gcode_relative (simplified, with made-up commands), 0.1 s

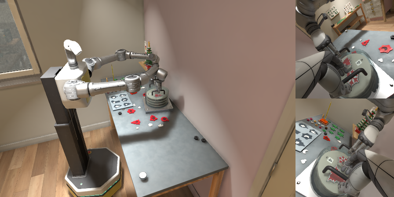R 699 157 1015, 1 -1 -100, -4 100 -1, 31, tips 15 27 134, 25 75 135, 6 75 136, -11 76 131. L 689 308 1017, 1 -1 -100, -3 100 -1, 33, tips 14 -25 134, 24 -75 136, 7 -74 135, -11 -75 131. Base. Camera 513 -1325 1845, 5 85 -52, 100 -8 -3

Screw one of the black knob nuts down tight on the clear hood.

T1 G91 G1 X0.1 Y-0.8 Z1.9 A0.0 B0.0 C0.0 S33.7
T1 M100 (thumb) 0.4 -1.5 0.0
T1 M100 (index) -1.0 1.8 0.0
T1 M100 (middle) 0.0 0.7 -1.0
T2 G91 G1 X-0.4 Y0.1 Z1.6 A0.0 B0.0 C0.0 S35.1
T2 M100 (thumb) 0.4 1.9 -0.9
T2 M100 (index) 0.7 -1.4 -0.1
T2 M100 (middle) 0.0 -2.2 -0.1
T2 M100 (ring) 0.0 -2.0 0.0
